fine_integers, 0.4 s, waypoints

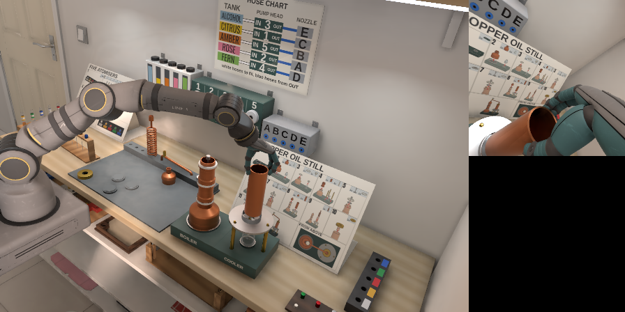R 471 -466 1075, 0 1 -100, 77 -64 0, 46, tips 13 10 105, 20 68 106, 5 68 105. Base. Camera -276 -867 1590, 73 48 -49, 59 -81 9
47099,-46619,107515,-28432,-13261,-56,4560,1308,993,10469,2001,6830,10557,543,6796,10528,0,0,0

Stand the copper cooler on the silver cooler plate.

47110,-46603,106411,-28393,-13250,-119,3063,1369,2986,10163,1895,5782,10453,535,5844,10331,3,3,0
